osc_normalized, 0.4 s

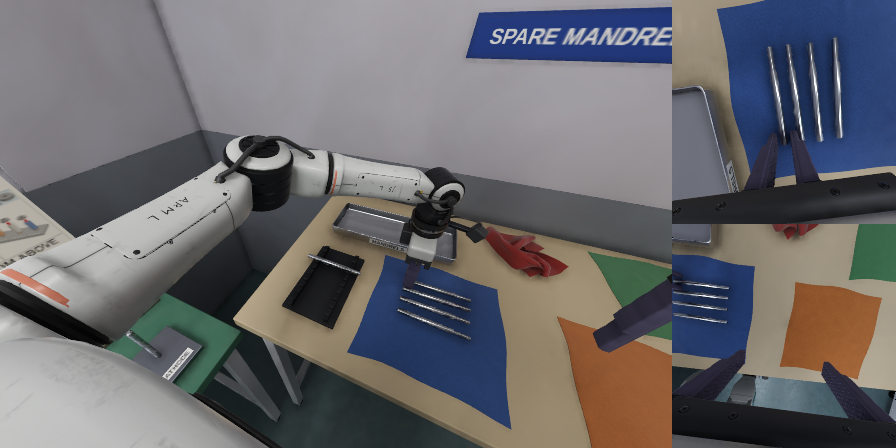R 411 -299 1030, 0 0 -100, 0 -100 0, 128. L 535 13 865, 0 0 -100, -100 -2 0, 21. Base. Head 25 40. Camera 147 36 1330, 69 32 -64, 42 -91 0

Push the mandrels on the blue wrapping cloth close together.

[0.000, 0.000, 0.000, 0.000, 0.000, 0.000, -1.00, 0.001, -0.001, 0.031, 0.000, 0.000, 0.000, 0.59, 0.000, 0.000, 0.000, 0.000, 0.000]
